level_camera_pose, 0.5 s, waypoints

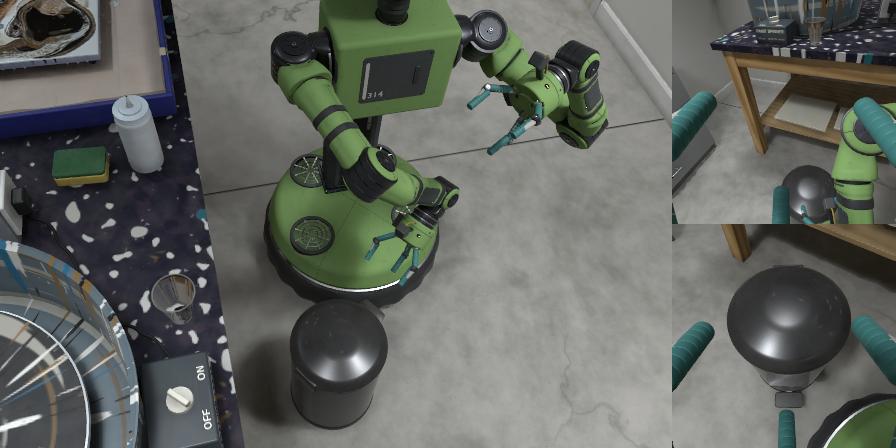R 192 1283 698, -52 60 -61, -85 -40 34, 102. L 318 807 724, -75 18 -63, -65 -36 67, 102. Camera 1825, 5 84 54, 100 -6 0
R548821424448560439415460534102 L580702431425518437435464567102

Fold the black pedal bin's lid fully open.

R548837424448560439415460534102 L580718431
